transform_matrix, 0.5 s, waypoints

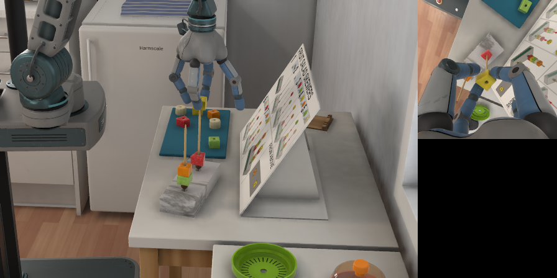R 420 -269 220, 0 -1 -100, 93 -36 0, 100, tips 0 -30 158, 21 0 159, 0 89 158, -23 0 159. Base. Camera 337 -1705 810, 6 90 -43, 100 -6 2
matrix: 0.358 0.934 0.001 0.420 0.934 -0.358 -0.006 -0.269 -0.006 0.004 -1.000 0.220; gripper: 0.100; thumb: 0.000 -0.030 0.158; index: 0.021 0.000 0.159; middle: 0.000 0.089 0.158; ring: -0.023 0.000 0.159
base: 0.000 0.000 0.000

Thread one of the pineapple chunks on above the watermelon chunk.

matrix: 0.358 0.934 0.001 0.418 0.934 -0.358 -0.005 -0.264 -0.005 0.003 -1.000 0.164; thumb: 0.000 -0.030 0.157; index: 0.011 0.000 0.155; ring: -0.013 0.000 0.155
